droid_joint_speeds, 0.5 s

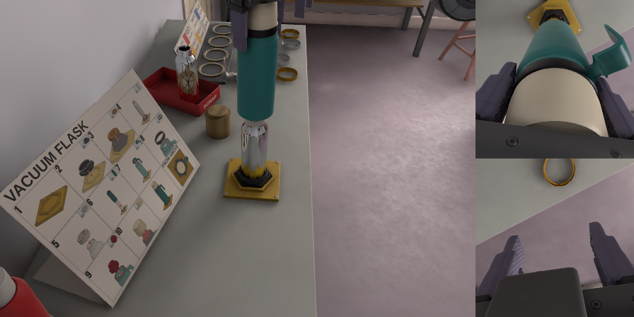R joints -21 -1 5 117 11 -95 18, 308 -286 253, 1 0 -100, -55 -83 -1, 73. L joints 28 3 -25 86 34 -115 111, 545 149 395, 0 0 -100, -85 -53 0, 79. Torso joints 743. Base. Camera 701 840 738, -12 -72 -68, -99 17 0

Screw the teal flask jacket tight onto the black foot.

[0.00, 0.00, 0.00, 0.00, 0.00, 0.00, 0.00, 0.22, -0.05, -0.04, 0.04, -0.10, 0.01, 0.14, -0.05, 0.24, 0.000, 0.000, 0.000, 0.000]
